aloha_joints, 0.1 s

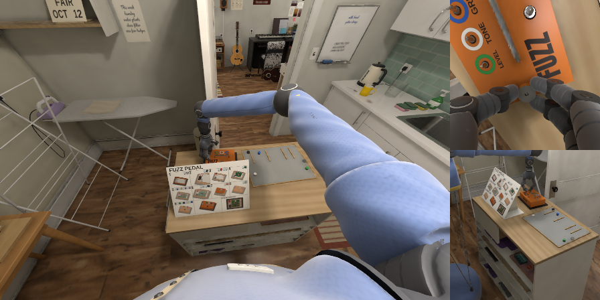R joints 83 13 -107 75 -71 -2 5, 841 16 81, 0 0 -100, -84 54 0, 14, tips 0 -20 175, 15 16 177, -15 17 177. Torso joints 873. Base. Camera 139 -14 868, 68 -9 -73, -13 -99 0
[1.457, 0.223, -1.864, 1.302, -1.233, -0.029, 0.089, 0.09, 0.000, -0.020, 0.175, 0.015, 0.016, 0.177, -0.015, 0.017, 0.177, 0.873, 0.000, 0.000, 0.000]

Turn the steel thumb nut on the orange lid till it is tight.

[1.427, 0.232, -1.804, 1.296, -1.275, -0.068, 0.506, 0.00, 0.000, -0.006, 0.169, 0.015, 0.006, 0.173, -0.015, 0.007, 0.173, 0.871, 0.000, 0.000, 0.000]
